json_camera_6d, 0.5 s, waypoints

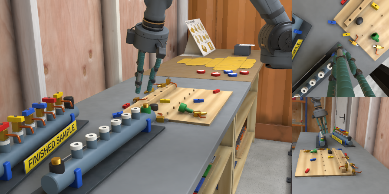R -13 -35 1083, -16 84 51, 46 -40 80, 34. Base. Camera 397, -2 -96 -27
{"arm": {"position": [-0.013, -0.035, 1.083], "rotation": [-0.875, -0.360, 0.322, 0.456, -0.395, 0.797], "gripper": 0.034}, "base": [0.000, 0.000, 0.000]}

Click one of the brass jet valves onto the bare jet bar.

{"arm": {"position": [0.040, -0.077, 1.259], "rotation": [-0.926, -0.355, 0.128, 0.287, -0.445, 0.848], "gripper": 0.034}, "base": [0.000, 0.000, 0.000]}
